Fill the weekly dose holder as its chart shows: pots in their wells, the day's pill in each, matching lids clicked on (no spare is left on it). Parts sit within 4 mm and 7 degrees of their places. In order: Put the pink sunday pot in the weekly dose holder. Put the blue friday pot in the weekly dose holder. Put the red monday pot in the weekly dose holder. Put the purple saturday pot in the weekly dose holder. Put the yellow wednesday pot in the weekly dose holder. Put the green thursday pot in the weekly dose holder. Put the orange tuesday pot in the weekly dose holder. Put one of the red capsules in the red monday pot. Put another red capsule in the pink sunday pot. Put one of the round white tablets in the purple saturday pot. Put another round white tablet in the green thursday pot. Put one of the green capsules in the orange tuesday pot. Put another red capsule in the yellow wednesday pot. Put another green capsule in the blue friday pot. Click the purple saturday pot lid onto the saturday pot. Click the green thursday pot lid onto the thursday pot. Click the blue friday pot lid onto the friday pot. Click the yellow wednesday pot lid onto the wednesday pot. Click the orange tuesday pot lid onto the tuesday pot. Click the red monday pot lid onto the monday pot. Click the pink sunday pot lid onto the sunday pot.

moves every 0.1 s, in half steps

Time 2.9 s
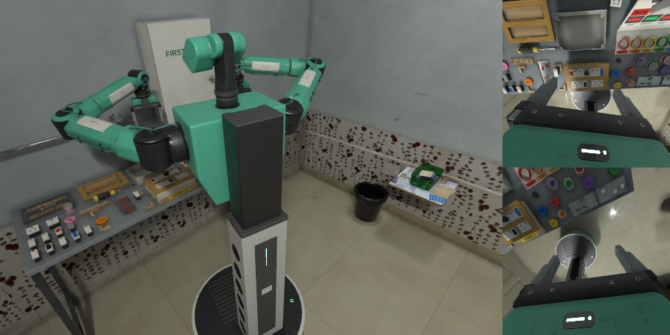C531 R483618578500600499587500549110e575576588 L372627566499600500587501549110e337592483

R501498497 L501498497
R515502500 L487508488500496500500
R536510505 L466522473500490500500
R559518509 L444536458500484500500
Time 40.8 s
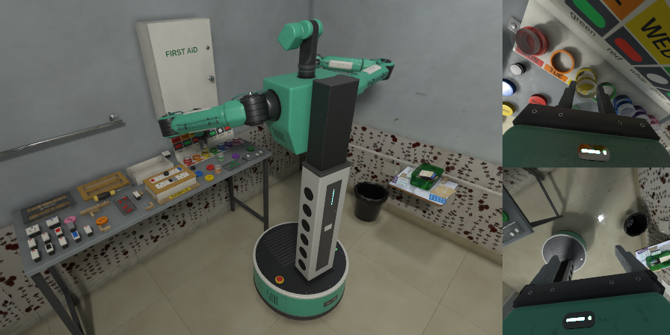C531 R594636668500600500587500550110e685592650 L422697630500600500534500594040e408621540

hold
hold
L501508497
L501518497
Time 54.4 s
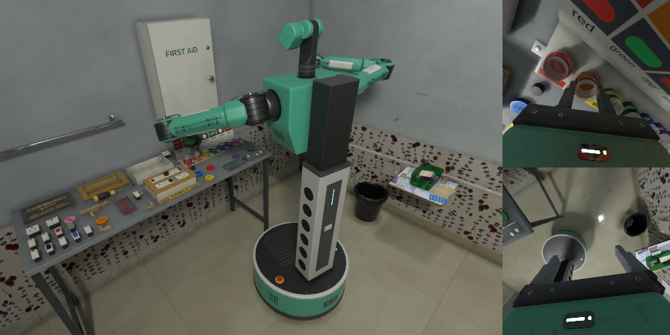C531 R594636668500600500587500550110e685592650 L410704619500600500534500594050e407621530

L501500497
hold
L500482496
L499454496
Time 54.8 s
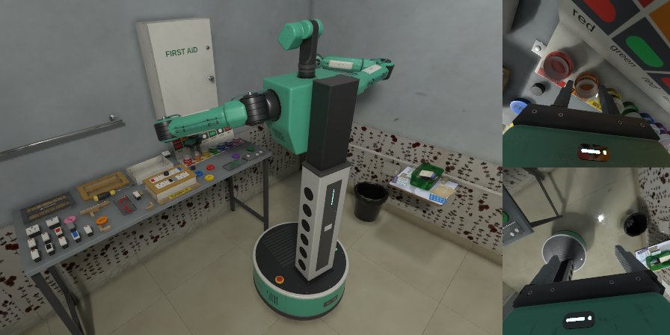C531 R594636668500600500587500550110e685592650 L410704619500600500534500594051e407621529

L485442478500494500500
L463448450500484500500
L447466426500478500500
L439482417500478500500
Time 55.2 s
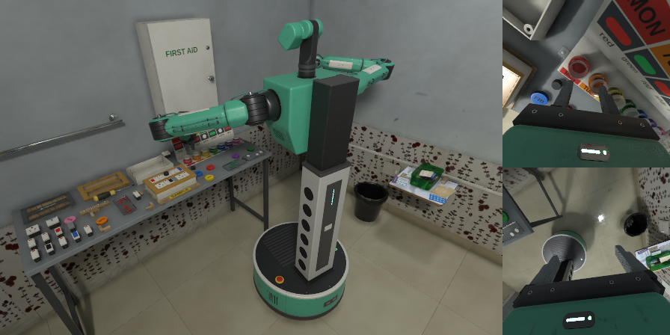C531 R594636668500600500587500550110e685592650 L403693609500600500525500597051e405615519

L438494415500480500485
L440498414500480500500
L438498415500478500500
L439498417500478500500
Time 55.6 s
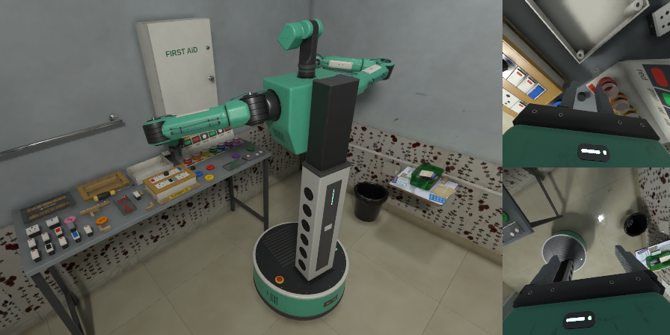C531 R594636668500600500587500550110e685592650 L390693591500600501509499600036e406611502

L441500416499478498500
L438498415500478500500
L438498415500478500500
L438498415500478500500
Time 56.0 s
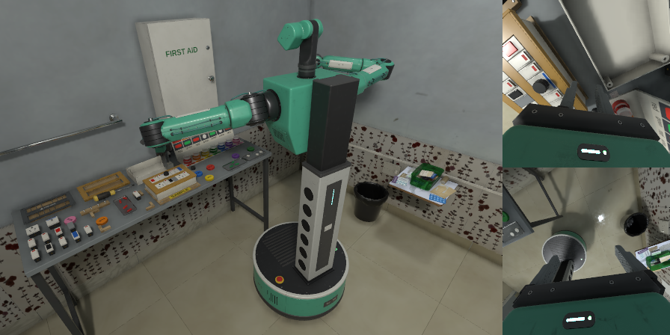C531 R594636668500600500587500550110e685592650 L376693573500600500493500600036e408608490

L439498417500478500500
L441500416498478501500
L439498417498478501500
L439498417500476500500
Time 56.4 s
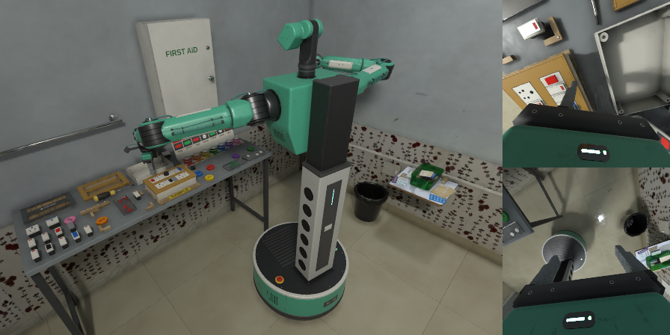C531 R594636668500600500587500550110e685592650 L363693554500600500476500597036e411604482

L438498415500476500500
L439498417501478502500
L441498416501478502500
L441498416500480500500
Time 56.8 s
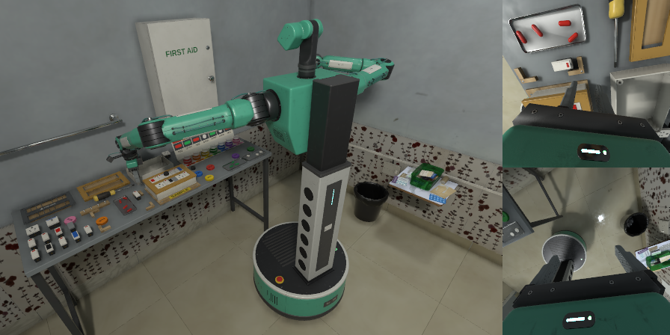C531 R594636668500600500587500550110e685592650 L350693536500600501460499592036e413602477

L439500417498480501500
L439506417498480501500
L446516424500480500500
L459530439500482500500
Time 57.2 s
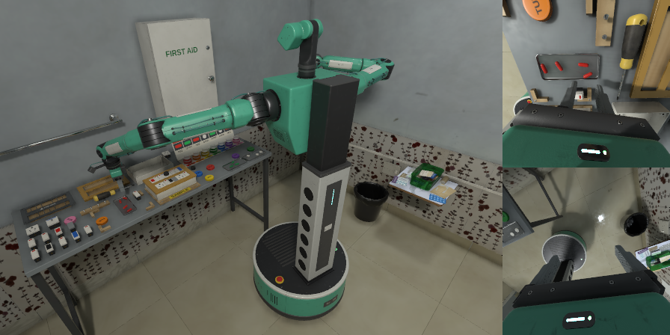C531 R594636668500600500587500550110e685592650 L337695518501600500446500584036e412603478

L474532461499488503500
L489520483499494503500
hold
hold
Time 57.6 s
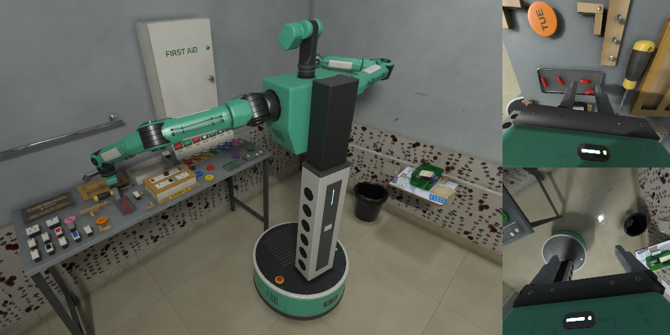C531 R594636668500600500587500550110e685592650 L333700513500600500442500581036e411606481

hold
L502498499
hold
L505510502500502500500
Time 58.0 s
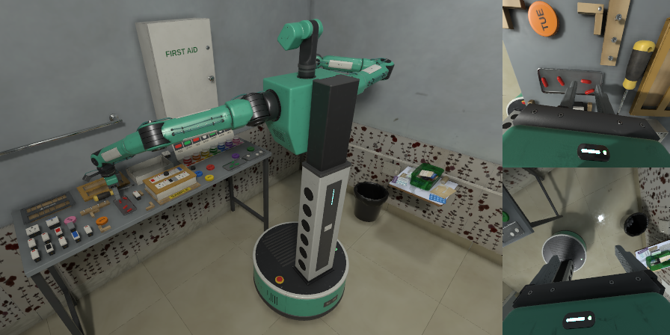C531 R594636668500600500587500550110e685592650 L333700513500600500442500581036e411606481

L508530503500506500500
L507544506
L504542505
L502528499
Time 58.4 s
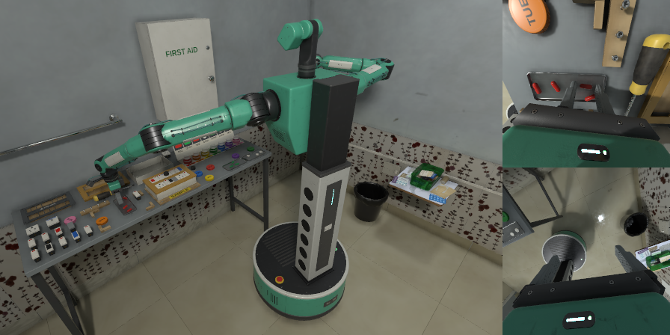C531 R594636668500600500587500550110e685592650 L334709514500600500444500583036e411610484

hold
hold
L502496499500500500487
hold
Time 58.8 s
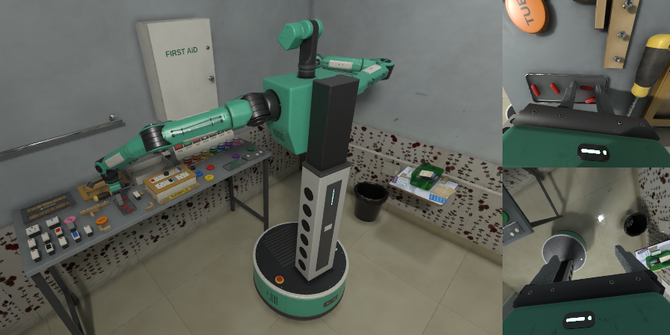C531 R594636668500600500587500550110e685592650 L334710514501600500444500583027e410611485

hold
hold
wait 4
L504496500
hold
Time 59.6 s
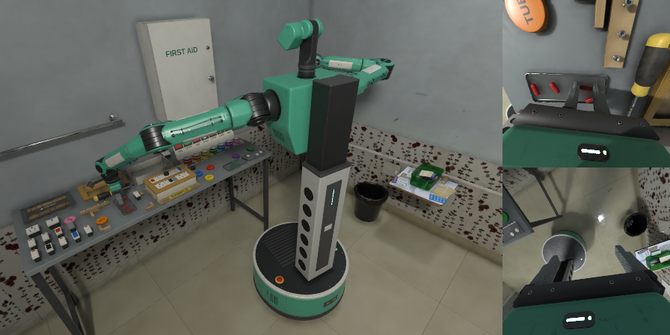C531 R594636668500600500587500550110e685592650 L334710515501600500444500583026e411611485

hold
hold
L505468502
L509438507
L520422524501502502500
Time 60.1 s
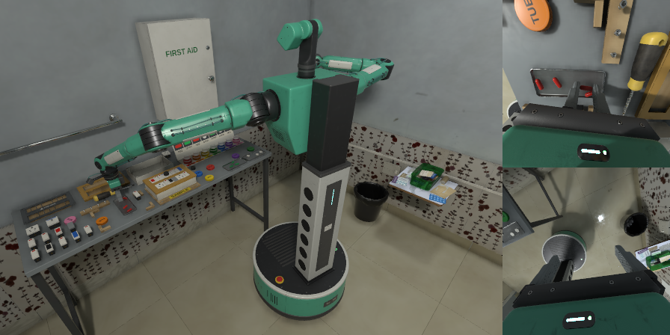C531 R593636668500600500587500550110e685592650 L335704515500600500444500583026e411607482

L534422542500504500500
L546440561500508500500
L556464575500510500500
L561482583500510500500
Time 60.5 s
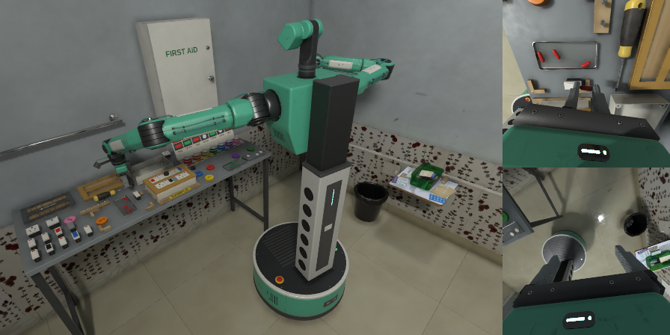C531 R594636668500600500587500550110e685592650 L344691528500600500448500586026e413602476

L561492583500510500500
L561498583502510499500
L563498583502508499500
L563498583500508500500
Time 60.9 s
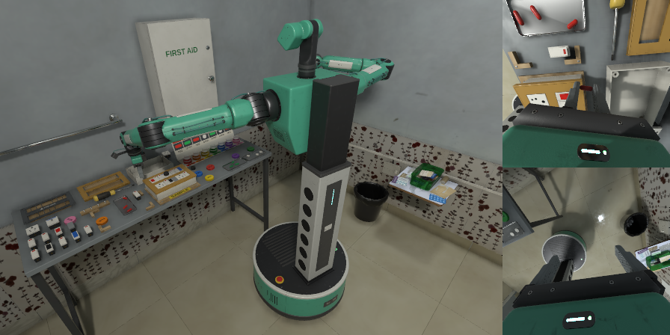C531 R594636668500600500587500550110e685592650 L356691546499600500454500589026e412603479

L564498584500510500500
L562498585499510498500
L561498583499510498500
L561498583502510499500e485514545
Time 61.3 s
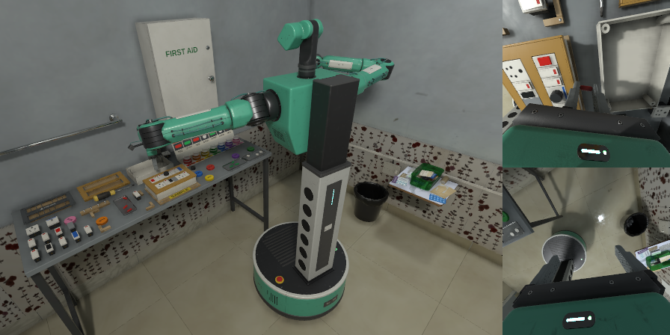C531 R594636668500600500587500550110e685592650 L369691565500600499461500592026e410607486

L561498583502508499500e487516548
L561496583500508500500e487522555
L562500581500510500500
L561498583500510500500
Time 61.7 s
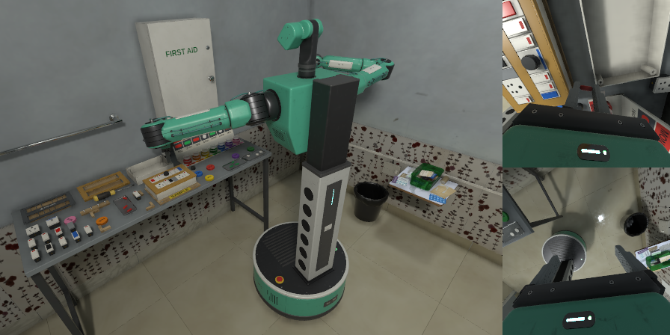C531 R594636668500600500587500550110e685591650 L382691583500600500467500594026e407611497

L561498583500508500500
L561502583500508500500
L560510580502508499500
L550524566502508499500
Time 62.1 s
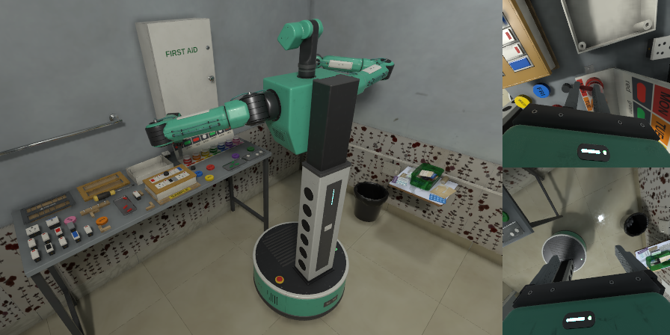C531 R594636668500600500587500550110e685591650 L395692601500600500473500596026e406617511

L536536548501506502500
L519528525
L507512506
hold
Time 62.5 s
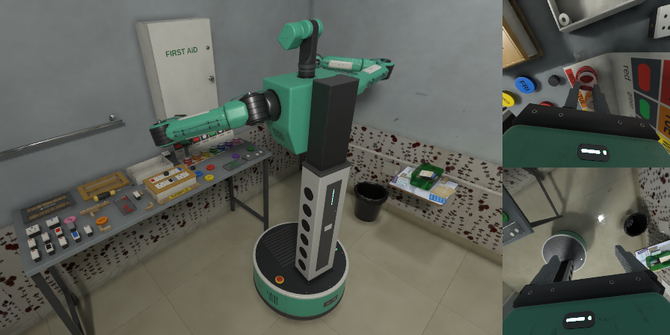C531 R594636668500600500587500550110e685592650 L399698608499600500475500597026e406621518

L501498497
hold
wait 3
L499498498
hold
